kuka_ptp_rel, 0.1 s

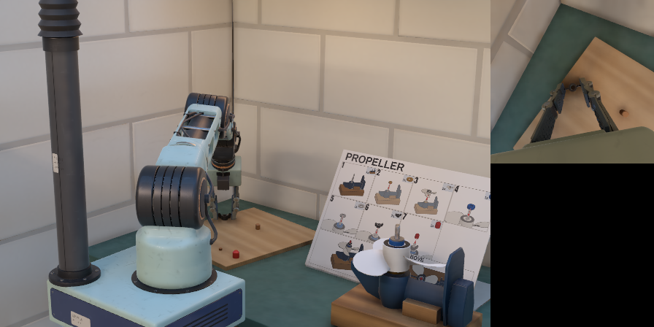R joints -32 74 6 41 -4 39 -5, 698 459 37, 34 28 -90, 63 -78 0, 37. Torso joints 382. Base. Camera -878 -900 744, 75 61 -26, 63 -77 0

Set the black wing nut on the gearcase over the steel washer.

PTP_REL {A1 0.04, A2 -1.45, A3 0.01, A4 0.86, A5 0.02, A6 0.54, A7 0.06}
GRIP(31.6)
